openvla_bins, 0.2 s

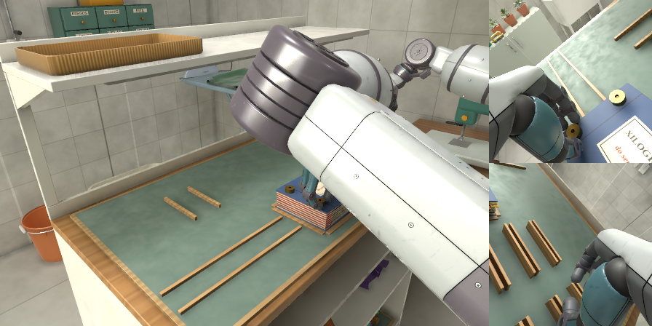R 423 -129 1166, 2 90 43, -97 -9 24, 14, tips 24 34 133, 26 82 135, 9 54 93. L 181 81 827, 2 90 43, 81 -26 52, 22, tips 21 -36 154, 34 -79 155, 9 -79 155. Base. Camera 519, -2 -90 -43

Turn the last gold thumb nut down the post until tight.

128 128 128 128 128 128 29 128 128 128 128 128 128 128 128 128 128 128 128 130 153 139 7 128 125 128 128 128 128 128 131 128 128 128 128
